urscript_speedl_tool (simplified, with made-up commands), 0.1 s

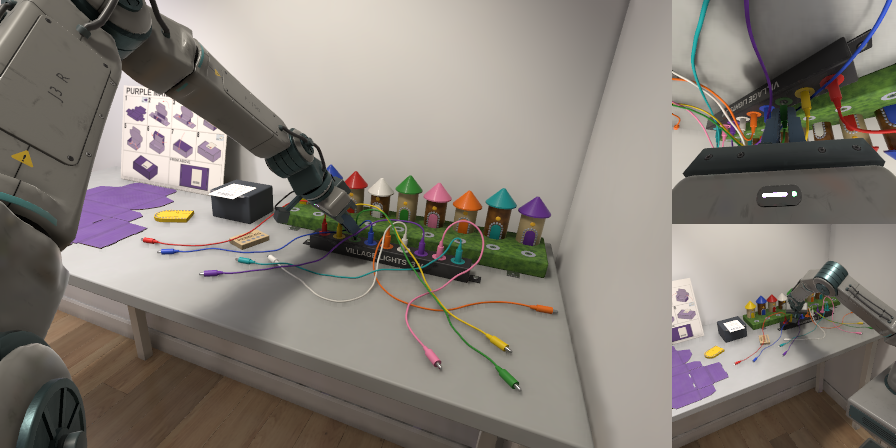R 44 317 741, 55 77 34, -53 0 85, 10. Base. Camera 1228, 1 38 92, 100 -3 0

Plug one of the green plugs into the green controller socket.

speedl(in_tool([0.037, -0.003, 0.034, 0.00, 0.00, 0.00]), a=5)
rq_move(255)
set_base([0.000, 0.000, 0.00])
